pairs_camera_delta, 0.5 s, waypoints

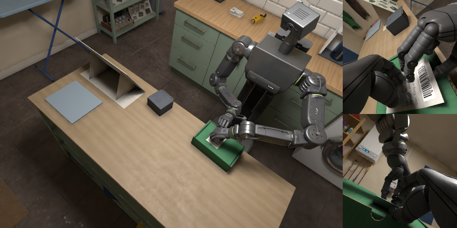R 281 99 1186, -46 89 -5, -33 -22 -92, 24, tips 12 19 104, 20 56 105, 6 56 105, -9 34 53, -18 34 48. L 250 132 1172, -12 58 80, 91 39 -14, 25, tips 13 -20 104, 17 -58 105, 3 -58 105, -10 -59 102, -23 -61 92. Base. Camera 1918, 12 -58 -81

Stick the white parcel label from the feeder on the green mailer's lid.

R: position x=+11 y=-9 z=+9 rotation rx=+0.1 ry=+0.0 rz=+0.0 grip=+3 thumb thumb_x=+3 thumb_y=-2 thumb_z=+1 index index_x=+0 index_y=+0 index_z=+0 middle middle_x=+0 middle_y=+0 middle_z=+0 ring ring_x=+0 ring_y=+0 ring_z=+2 little little_x=+0 little_y=+0 little_z=+0 | L: position x=+1 y=+4 z=+3 rotation rx=-0.1 ry=+0.4 rz=-0.3 grip=+5 thumb thumb_x=-1 thumb_y=+2 thumb_z=+0 index index_x=+1 index_y=-3 index_z=+1 middle middle_x=+1 middle_y=-2 middle_z=+1 little little_x=+0 little_y=+0 little_z=+0 | base forward=+0 left=+1 turn_left=+0.0
